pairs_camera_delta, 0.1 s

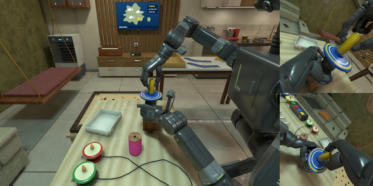R 56 -38 678, 1 88 48, -95 15 -26, 21, tips 15 29 124, 23 66 125, 6 65 125, -10 42 57, -22 41 52. L 54 65 724, 17 -10 98, 98 8 -16, 28, tips 16 -17 108, 16 -76 108, 6 -45 62, -10 -43 56, -22 -42 51. Base. Camera 537, 0 -88 -47

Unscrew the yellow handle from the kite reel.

R: position x=+0 y=+1 z=+0 rotation rx=-0.2 ry=-19.7 rz=-10.4 grip=+1 thumb thumb_x=+0 thumb_y=-1 thumb_z=+0 index index_x=+0 index_y=+2 index_z=+0 middle middle_x=+0 middle_y=+1 middle_z=+0 ring ring_x=+1 ring_y=-1 ring_z=+1 little little_x=+1 little_y=-1 little_z=+1 | L: position x=+0 y=-1 z=+1 rotation rx=+0.1 ry=+0.0 rz=+0.0 grip=-15 thumb thumb_x=+2 thumb_y=-12 thumb_z=-3 index index_x=+2 index_y=+12 index_z=-4 middle middle_x=+0 middle_y=+0 middle_z=+0 ring ring_x=+0 ring_y=+0 ring_z=+0 little little_x=+0 little_y=+0 little_z=+0 | base forward=+0 left=+0 turn_left=+0.0
